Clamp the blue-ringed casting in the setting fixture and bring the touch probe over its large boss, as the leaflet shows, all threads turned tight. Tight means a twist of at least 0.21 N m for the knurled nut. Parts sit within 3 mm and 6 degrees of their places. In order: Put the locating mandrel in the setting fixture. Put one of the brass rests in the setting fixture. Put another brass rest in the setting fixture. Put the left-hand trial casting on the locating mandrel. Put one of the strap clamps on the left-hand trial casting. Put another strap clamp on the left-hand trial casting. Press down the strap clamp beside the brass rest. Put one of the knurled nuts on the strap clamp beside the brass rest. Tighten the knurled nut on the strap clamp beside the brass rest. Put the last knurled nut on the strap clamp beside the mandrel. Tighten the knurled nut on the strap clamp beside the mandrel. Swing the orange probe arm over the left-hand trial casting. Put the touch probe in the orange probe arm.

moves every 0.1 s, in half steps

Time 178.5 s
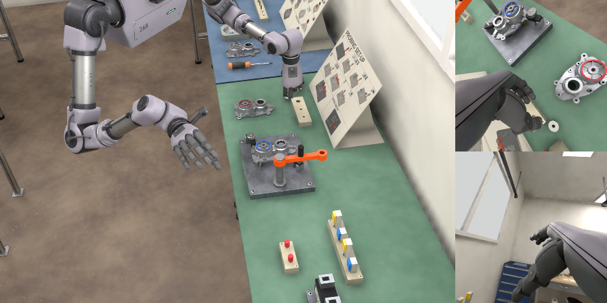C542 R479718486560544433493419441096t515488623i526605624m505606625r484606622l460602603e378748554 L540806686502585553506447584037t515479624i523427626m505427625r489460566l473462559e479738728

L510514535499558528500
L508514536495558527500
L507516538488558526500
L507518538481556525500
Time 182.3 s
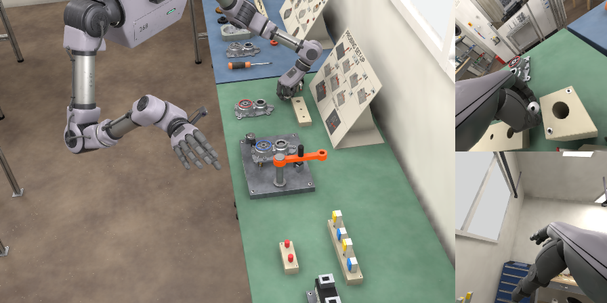C542 R479718486560544433493420441096t515488623i526605624m505606625r484606622l460602603e378748554 L542829705500600500593500536023t515474624i522435625m505436625r489460565l473462558e499739715

Lt501489498i500505499m500505499r500500497
Lt501488497i499507498m500506498r500500497l500500498
Lt502487497l500500498
Lr500500497l500500498
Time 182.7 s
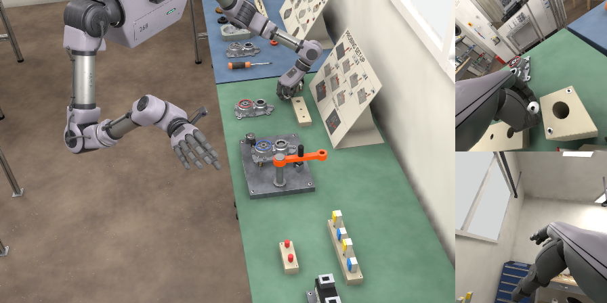C542 R479718486560544433493420441096t515488623i526605624m505606625r484606622l460602603e378748554 L542829705500600500593500536022t515473624i522435625m505436625r489460561l473462555e499739715

L500496500r500499497l500499498
L500482500l500499498
L502462501
L503440503t501486496r500499498l500499498
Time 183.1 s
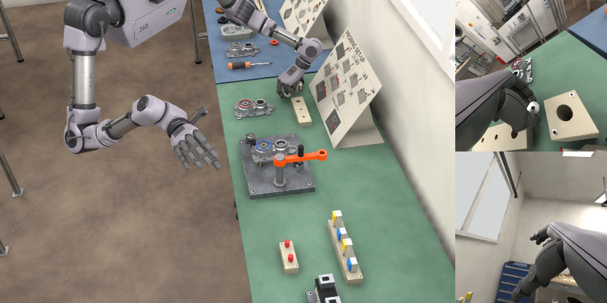C542 R479718486560544433494420441096t515488623i526605624m505606625r484606622l460602603e378748554 L542825704501600500593499536022t515473624i522435625m505437625r488459558l473461553e498737719

L502426501t501485496i499508498m500507497
L500422500t501484496
L500428500t501482495i499510497m500508496r500498499l500499499
L500446500t502481494m500509496
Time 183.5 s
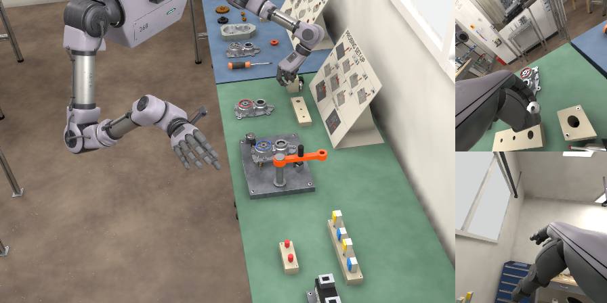C542 R479718486560544433494420441096t515488623i526605624m505606625r484606622l460602603e378748554 L542809705501600500593499536022t515473624i522435625m505437625r488458556l472460551e498725733

L500466500
L500484500
L500494500499500502500
hold
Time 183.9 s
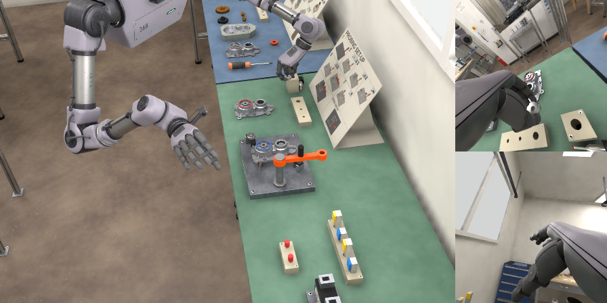C542 R479718486560544433494420441096t515488623i526605624m505606625r484606622l460602603e378748554 L542804705500600500593500536022t515473624i522435625m505437625r488457556l472460551e500720736

hold
B500499499
B501492490
B502479473
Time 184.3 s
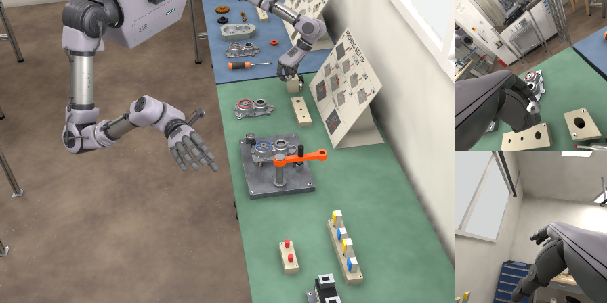C542 R475718484558544432492420441096t515488623i526605624m505606625r484606622l460602603e376748554 L543804701500600500594500534022t515473624i522435625m505437625r488457556l472460551e500720734

B503466456
B504457445
B504455441
B504457443
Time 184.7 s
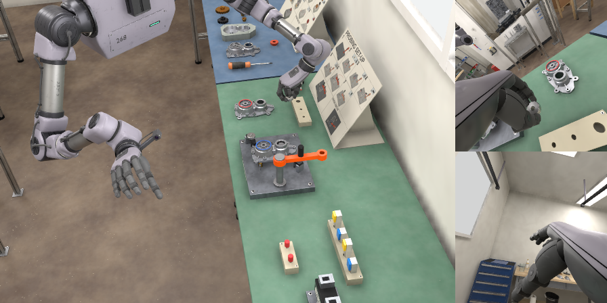C542 R438717461547544423483419443096t515488623i526605624m505606625r484606622l460602603e354748547 L540805664500600500598500518022t515473624i522435625m505437625r488457556l472460551e504720706

B503466455
B502479471
hold
hold
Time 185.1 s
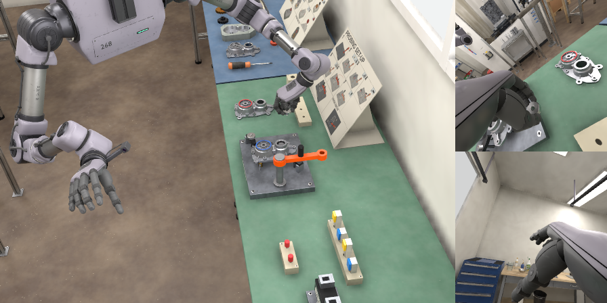C542 R421718453541544420479420445096t515488623i526605624m505606625r484606622l460602603e339748545 L537805648500600500599500511022t515473624i522435625m505437625r488457556l472460551e504721689

hold
hold
hold
hold
